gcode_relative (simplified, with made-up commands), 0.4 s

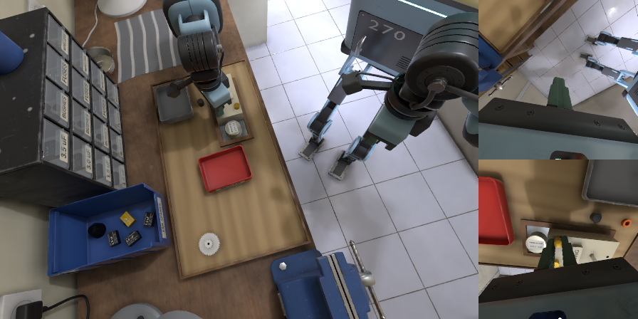R 504 -308 962, 1 0 -100, -30 -95 0, 15. L 426 55 1086, 0 0 -100, -100 -4 0, 0. Base. Camera 720 6 1532, -22 -28 -93, -61 79 -9

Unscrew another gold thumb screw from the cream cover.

T1 G91 G1 X0.3 Y-0.2 Z0.1 A0.0 B0.0 C44.5 S10.8
T2 G91 G1 X0.0 Y0.0 Z0.0 A0.0 B0.0 C0.0 S0.2
